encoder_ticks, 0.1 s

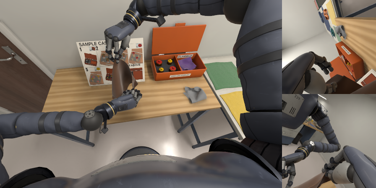R joints 111 12 -125 68 8 82 75, 471 40 1232, -32 35 -88, -59 65 47, 0, tips 14 43 124, 24 45 124, 6 51 126, -10 43 56, -22 42 50. L joints 55 47 -98 136 -24 -40 1, 415 -4 1072, 92 -24 -31, 26 97 1, 28, tips 15 -26 124, 23 -68 126, 6 -69 125, -10 -40 67, -21 -39 60. Torso joints 829. Base. Head -8 58. Camera 119 -10 1526, 52 -7 -85, -14 -99 0
3313,2190,629,2817,2145,2977,2902,0,14,43,124,24,45,124,6,51,126,-10,43,56,-22,42,50,2679,2578,928,3590,1777,1593,2061,28,15,-26,124,23,-68,126,6,-69,125,-10,-40,67,-21,-39,60,829,0,0,2048,1958,2708

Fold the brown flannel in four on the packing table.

3313,2190,629,2817,2145,2978,2902,0,21,84,99,16,29,115,4,29,112,-10,43,56,-21,41,51,2683,2563,939,3556,1784,1612,2068,27,15,-26,124,24,-68,126,6,-68,126,-10,-40,67,-21,-39,60,829,0,0,2048,1958,2708
